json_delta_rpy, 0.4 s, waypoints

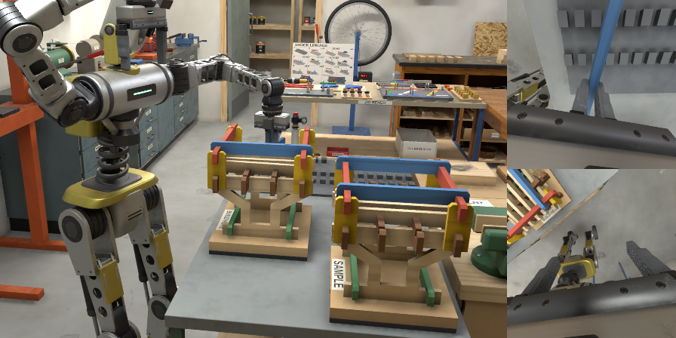R 301 -200 491, 0 0 -100, 0 -100 0, 110. L 293 426 128, 1 0 -100, 99 14 1, 11. Base. Camera 1127 -1145 661, -47 82 -32, 87 50 1

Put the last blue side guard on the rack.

{"right": {"position": {"x": -0.2, "y": -0.1, "z": 0.1}}, "left": {"position": {"x": 45.8, "y": -89.7, "z": 110.7}, "rotation": {"roll": -0.2, "pitch": -0.1, "yaw": -24.0}, "grip": 0.00}}
